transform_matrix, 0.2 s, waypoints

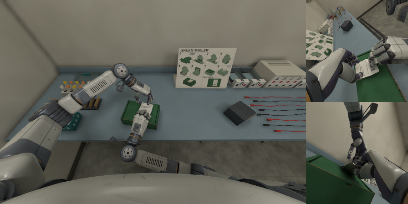R 456 56 107, 83 -26 -49, 47 -15 87, 0, tips 15 43 124, 20 54 125, 4 54 126, -12 48 121, -27 50 109. L 512 52 137, -12 0 -99, 1 100 0, 33, tips 15 -23 124, 21 -71 125, 4 -70 125, -13 -71 122, -27 -74 109. Base. Head 0 52. Camera 125 0 636, 62 0 -79, 0 -100 0
right matrix: 0.299 0.468 0.832 0.456 0.954 -0.147 -0.260 0.056 0.000 0.871 -0.491 0.107; gripper: 0.000; thumb: 0.015 0.043 0.124; index: 0.020 0.054 0.125; middle: 0.004 0.054 0.126; ring: -0.012 0.048 0.121; little: -0.027 0.050 0.109
left matrix: -0.992 0.014 -0.123 0.512 0.014 1.000 0.002 0.052 0.123 0.000 -0.992 0.137; gripper: 0.033; thumb: 0.015 -0.023 0.124; index: 0.021 -0.071 0.125; middle: 0.004 -0.070 0.125; ring: -0.013 -0.071 0.122; little: -0.027 -0.074 0.109
base: 0.000 0.000 0.000
head: -0.001 0.906

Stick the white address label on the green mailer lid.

right matrix: 0.298 0.470 0.831 0.456 0.955 -0.147 -0.260 0.056 0.000 0.870 -0.493 0.107; thumb: 0.017 0.057 0.119; index: 0.020 0.043 0.120; middle: 0.005 0.048 0.123; little: -0.027 0.051 0.109
left matrix: -0.993 0.006 -0.122 0.510 0.006 1.000 0.001 0.046 0.122 0.001 -0.993 0.119; thumb: 0.014 -0.023 0.124
head: -0.003 0.907
